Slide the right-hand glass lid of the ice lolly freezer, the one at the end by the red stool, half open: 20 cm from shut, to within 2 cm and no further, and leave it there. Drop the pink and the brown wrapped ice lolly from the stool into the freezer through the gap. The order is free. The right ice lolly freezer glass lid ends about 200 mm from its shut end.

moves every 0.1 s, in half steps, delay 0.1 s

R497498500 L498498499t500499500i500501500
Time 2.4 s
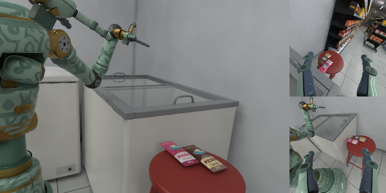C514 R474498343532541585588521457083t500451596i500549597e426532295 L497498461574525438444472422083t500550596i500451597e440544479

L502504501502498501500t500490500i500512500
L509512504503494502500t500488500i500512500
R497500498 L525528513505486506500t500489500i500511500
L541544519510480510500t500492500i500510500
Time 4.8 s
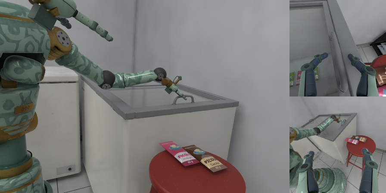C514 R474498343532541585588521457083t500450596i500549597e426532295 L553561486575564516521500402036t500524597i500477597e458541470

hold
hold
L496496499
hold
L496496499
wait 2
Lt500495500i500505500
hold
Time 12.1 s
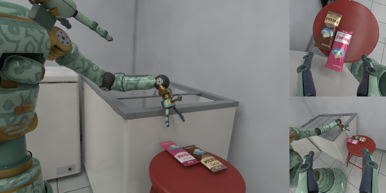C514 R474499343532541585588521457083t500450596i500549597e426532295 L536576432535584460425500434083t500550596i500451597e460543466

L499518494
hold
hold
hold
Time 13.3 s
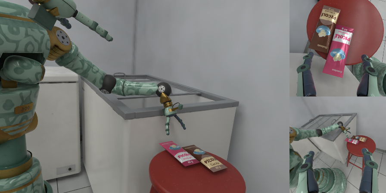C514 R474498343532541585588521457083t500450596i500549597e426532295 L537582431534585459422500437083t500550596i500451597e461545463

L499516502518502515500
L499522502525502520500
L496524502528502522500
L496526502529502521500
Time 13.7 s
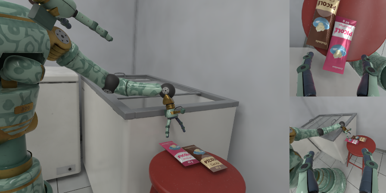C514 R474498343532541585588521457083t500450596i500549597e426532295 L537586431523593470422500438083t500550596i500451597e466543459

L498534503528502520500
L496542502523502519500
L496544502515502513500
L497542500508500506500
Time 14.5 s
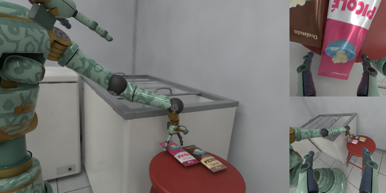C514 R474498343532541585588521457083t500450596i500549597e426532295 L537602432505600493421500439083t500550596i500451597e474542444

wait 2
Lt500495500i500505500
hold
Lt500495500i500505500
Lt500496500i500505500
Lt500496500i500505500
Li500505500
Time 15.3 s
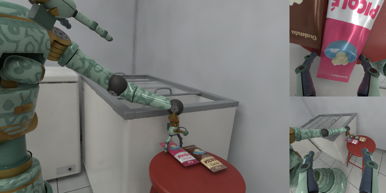C514 R474499343532541585588521457083t500450596i500549597e426532295 L537603432505600493421500439075t500543597i500457597e474542444

Lt500497500i500505500
Lt500501500i500501500
Lt500496501i500508501
Lt500490502i500516501
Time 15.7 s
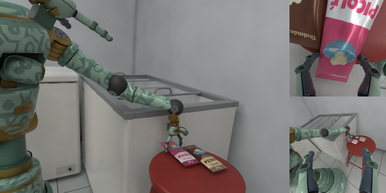C514 R474498343532541585588521457083t500450596i500549597e426532295 L537603432505600493421500439070t500542596i500461597e474542444

Lt500485502i500521500
Lt500486501
L496490499t500484500i500521499
L496478499
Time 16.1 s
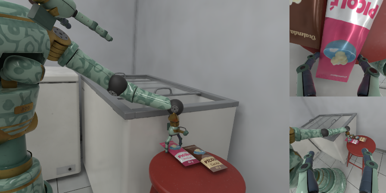C514 R474498343532541585588521457083t500450596i500549597e426532295 L537602432505600493421500439066t500540597i500463597e474542444

L497460500t500485500
L497438500
L496434499
L496448499
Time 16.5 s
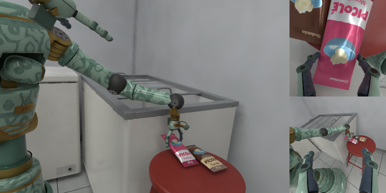C514 R474499343532541585588521457083t500450596i500549597e426532295 L537595432505600493421500439066t500540597i500463597e473541448

L497470500
L497486500
hold
hold
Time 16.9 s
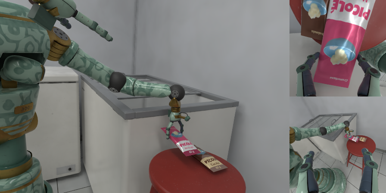C514 R474499343532541585588521457083t500450596i500549597e426532295 L537587432505600493421500439066t500540597i500463597e473540451

hold
hold
L497486500498498499500
L497468500500494497500
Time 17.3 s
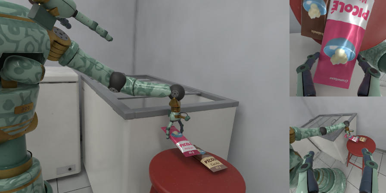C514 R474498343532541585588521457083t500450596i500549597e426532295 L537587432505600493421500439065t500540597i500463597e473540451

L497442500499490494500
L497418500499484494500e502476526
L496400502499480492500
L493394507497476490500
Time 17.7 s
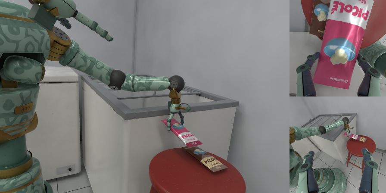C514 R474499343532541585588521457083t500450596i500549597e426532295 L537576432509599493426502433066t500540597i500463597e472537455

L486404520496472488500
L480418532496468488500
L473440545495466487500
L469458554496466485500
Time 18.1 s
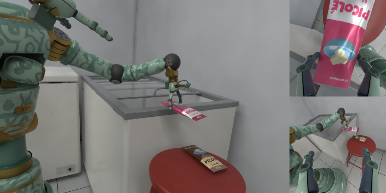C514 R474498343532541585588521457083t500450596i500549597e426532294 L535556436519598493441506419065t500540597i500463597e471532463

L466474559498466486500
L465486563498464486500
L463494567496464485500
L462498568496466485500
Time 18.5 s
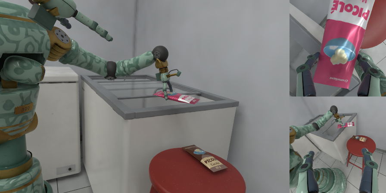C514 R474498343532541585588521457083t500450596i500549597e426532294 L528550449530595498465509407065t500540597i500463597e461531475

L460498570495466487500
L462498568495466487500
L463500567498466486500
L463500567498466486500
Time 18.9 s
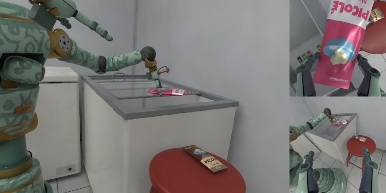C514 R474498343532541585588521457083t500450596i500549597e426532295 L521550464540591503491507401066t500540597i500463597e447526486

L462502568498464486500
L462506568498464486500
L464524565498466486500
L468546556498468486500
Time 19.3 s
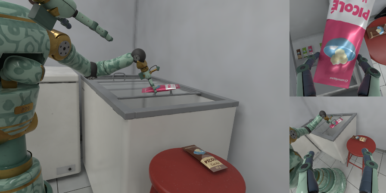C514 R474498343532541585588521457083t500450596i500549597e426532295 L514551479548587513518505402066t500540597i500463597e435535486

L476568537498476489500
L486580520499484494500
L493584507500490497500
L497578500500494497500e487524481
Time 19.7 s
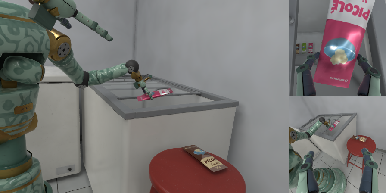C514 R474498343532541585588521457083t500450596i500549597e426532295 L509564488551584520536501407066t500540597i500463597e426545481

L498558499500496497500
L498538499
L497518498
hold
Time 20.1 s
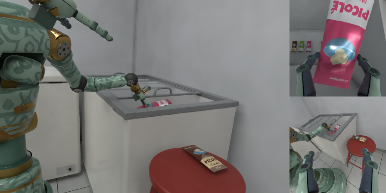C514 R474498343532541585588521457083t500450596i500549597e426532295 L509578488551583522539500408065t500540597i500463597e424550478

hold
hold
Lt500489501i500516500
Lt500496501i500506501
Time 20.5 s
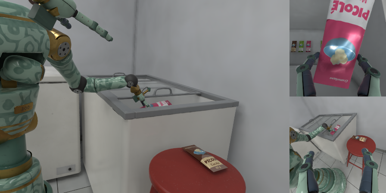C514 R474498343532541585588521457083t500450596i500549597e426532295 L509579488551583522539500408065t500540597i500463597e424550478

Lt500501500i500499500
Lt500503500i500497500
Lt500505500i500495500
Lt500509500i500489500
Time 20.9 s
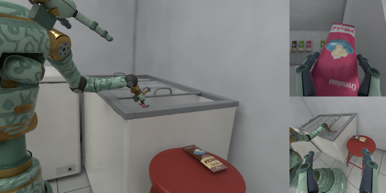C514 R474498343532541585588521457083t500450596i500549597e426532295 L509579488551583522539500408069t500542597i500461597e424550478

Li500491500
Lt500503499
hold
hold
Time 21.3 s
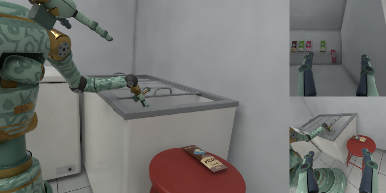C514 R474498343532541585588521457083t500450596i500549597e426532295 L509578488551583522539500408083t500550597i500451597e424550478

hold
L498484499
L501468496501502498500
L503442492500508500500
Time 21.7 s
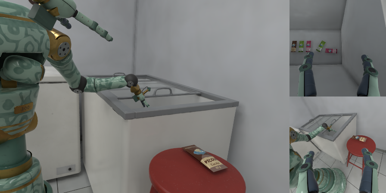C514 R474499343532541585588521457083t500450596i500549597e426532295 L509577488552583522539500408083t500550596i500451597e424550478

L508418486500512500500
L516410470500520500500e530462526
L527414455500528500500
L538438443500534500500
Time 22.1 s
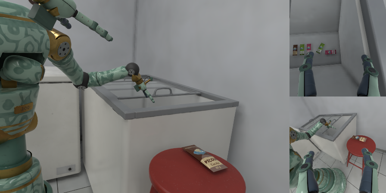C514 R474498343532541585588521457083t500450596i500549597e426532295 L511562485553583517530500405083t500550596i500451597e428544482

L543464435499538502500
L544484433499540502500
L546494432500538500500
L547500430500538500500
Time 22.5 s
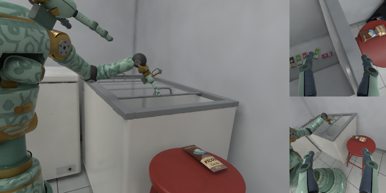C514 R474498343532541585588521457083t500450596i500549597e426532295 L521554471555583502503500400083t500550596i500451597e438537484

L547502430502538501500
L546504432502538501500
L546504432500540500500
L547506430499540502500
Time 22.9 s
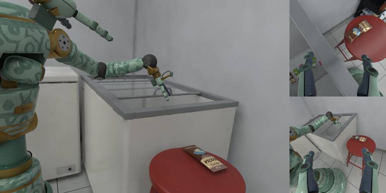C514 R474498343532541585588521457083t500450596i500549597e426532295 L531554456553584487475501403083t500550596i500451597e450533481

L547508430499538502500
L546518432500538500500
L543530432500538500500
L540550436500538500500
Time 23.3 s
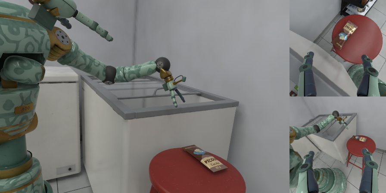C514 R474499343532541585588521457083t500450596i500549597e426532295 L542557441546585472448500414083t500550596i500451597e463536469

L537566440500536500500
L526576452500532500500
L518578464500524500500
L511560478500516500500
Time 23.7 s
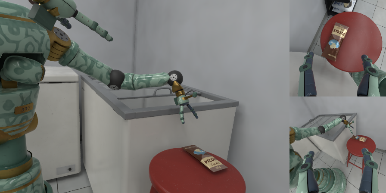C514 R474499343532541585588521457083t500450596i500549597e426532294 L550571428536585461427500431083t500550596i500451597e471539455

L504536488501510498500
L499516494
hold
hold
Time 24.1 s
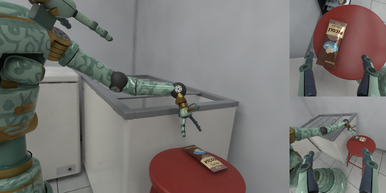C514 R474498343532541585588521457083t500450596i500549597e426532294 L552580425533585459422500437083t500550596i500451597e474539449

hold
Le504490501
Le509480509
Le510474514
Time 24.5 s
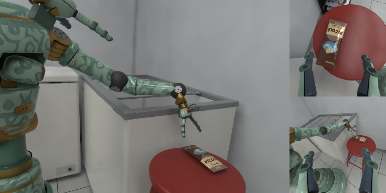C514 R474498343532541585588521457083t500450596i500549597e426532294 L552581425533585459422500437083t500550596i500451597e474539449

Le510474514
Le511474512
Le511474508
Le511474505
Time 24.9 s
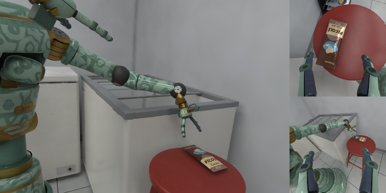C514 R474499343532541585588521457083t500450596i500549597e426532295 L552581425533585459422500437083t500550596i500451597e475533453

Le510474502
Le512474501
Le513474499
Le512476496
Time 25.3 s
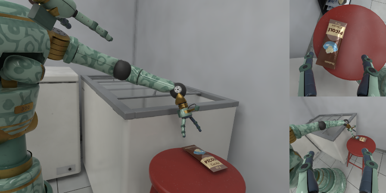C514 R474499343532541585588521457083t500450596i500549597e426532295 L552581425533585459422500437083t500550596i500451597e477528455

Le512478494
Le513478492
Le514478490
hold
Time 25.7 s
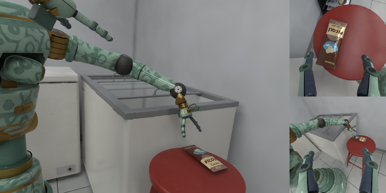C514 R474499343532541585588521457083t500450596i500549597e426532295 L552581425533585459422500437083t500550596i500451597e479522455

Le507492490
hold
hold
hold
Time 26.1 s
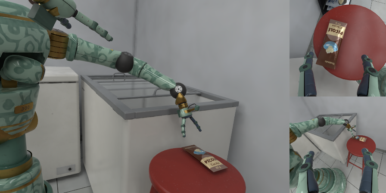C514 R474499343532541585588521457083t500450596i500549597e426532295 L552581425533585459422500437083t500550596i500451597e480519455

hold
R497502500e501502498 Le502502497
R497508500e499506494 L497496500e503504500
R498514499e497512493 Le502506504
R498520499e499516494 Le503508507
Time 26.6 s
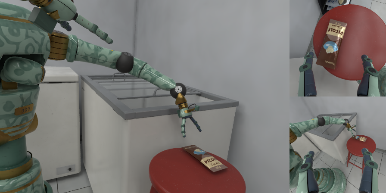C514 R474500343532541585588521457083t500450596i500549597e425533294 L552581425533585459422500437083t500550596i500451597e480519455

R497524500e499522494 L496496499e501510508
R497528500e499526494 Le501512508
R497530500e499528494 Le500514510
R497534500e502532494 Le500518510
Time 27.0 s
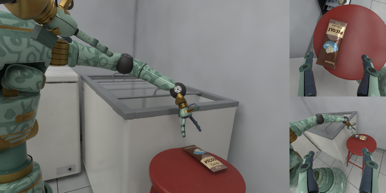C514 R474506343532541585588521457083t500450596i500549597e425537292 L552581425533585459422500437083t500550596i500451597e480521458

R497538498e502536494 Le500520510
R497540498e502540494 L498494499e501520508
R497540500e502540494 Le501520508
R497542500e502540494 Le501524508
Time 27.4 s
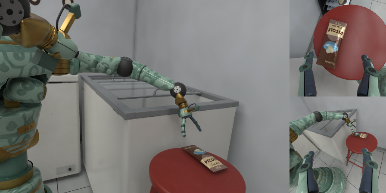C514 R474515343532541585588521457083t500450596i500549597e424545291 L552580425533585459422500437083t500550596i500451597e479525461

R497542500e502542494 Le501526508
R497542500e503542495 L496498499e500526507
R497542500e503542495 Le501526506
R497540500e503540495 Le502526504
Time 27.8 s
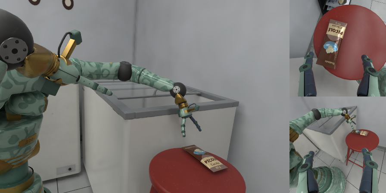C514 R474524343532541585588521457083t500450596i500549597e424554289 L552580425533585459422500437083t500550596i500451597e479530464

R498538499e503538495 Le502526504
R497534498e502534494 Le503526502
R496532499e501532496 Le504524501
R497528500e502528497 Le503520500
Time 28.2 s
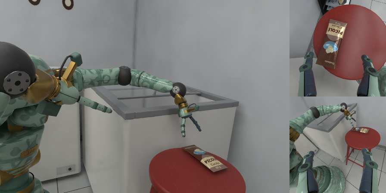C514 R474532343532541585588521457083t500450596i500549597e424562288 L552580425533585459422500437083t500550596i500451597e479535466

R497524500e502524497 L497500500e504518498
R497520500e501518496 Le504516498
R497514500e500514497
R497508500e501510498
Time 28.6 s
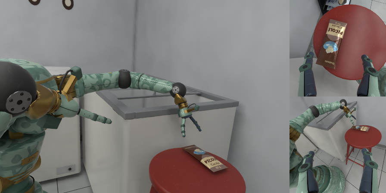C514 R474537343532541585588521457083t500450596i500549597e424567287 L552580425533585459422500437083t500550596i500451597e478539467

R496504499e500504497
hold
hold
hold
E435500
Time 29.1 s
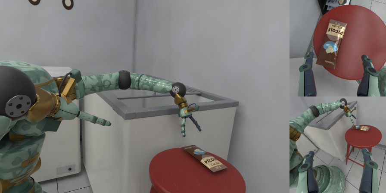C514 R474538343532541585588520457083t500450596i500549597e424568286 L552580425533585459422500437083t500550596i500451597e478540467

hold
hold
hold
hold
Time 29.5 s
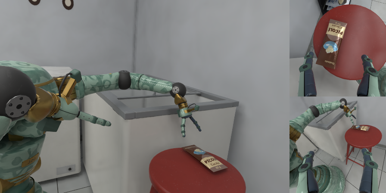C514 R474538343532541585588521457083t500450596i500549597e424568286 L552580425533585459422500437083t500550596i500451597e478540467

hold
L498500499
L506508496501498503500
L515516489503496503500
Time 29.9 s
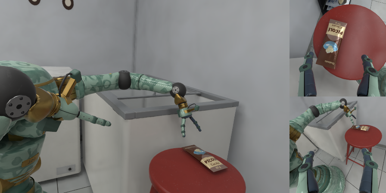C514 R474538343532541585588521457083t500450596i500549597e424568286 L552581425533585459422500437083t500550596i500451597e479540467

L532532481508494507500
L545546475510492508500
L545554473510492508500
L537556478508494507500
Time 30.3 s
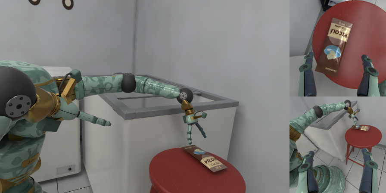C514 R474538343532541585588521457083t500450596i500549597e424568286 L558588421531588464425499434083t500550596i500451597e485542457

L521554487505496504500
L505548493504498502500
L498538499
L497528501
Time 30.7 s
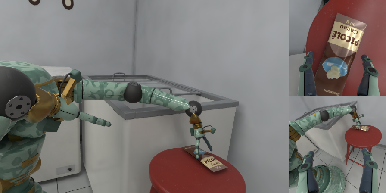C514 R474538343532541585588521457083t500450596i500549597e424568286 L564600418528591469427499432083t500550596i500451597e490549444

L496516500
hold
L496498500
Li500500499
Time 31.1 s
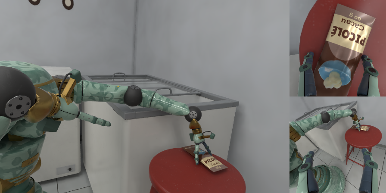C514 R474538343532541585588521457083t500450596i500549597e424568286 L564604418528591469427500432083t500550596i500451597e491552443

hold
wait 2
L494498500
hold
hold
